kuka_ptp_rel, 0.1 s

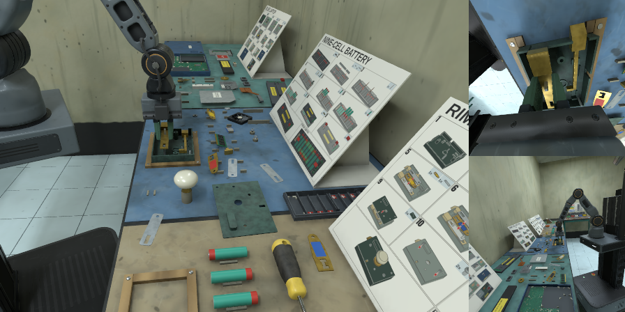R joints 29 26 124 -1 29 -95, 382 -182 843, 0 -1 -100, 92 -39 1, 19. Torso joints 479. Base. Camera 135 -906 1225, 47 72 -51, 85 -52 4

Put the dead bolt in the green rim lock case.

PTP_REL {A1 0.00, A2 0.54, A3 -0.07, A4 -0.02, A5 -0.46, A6 0.03}
GRIP(0.3)
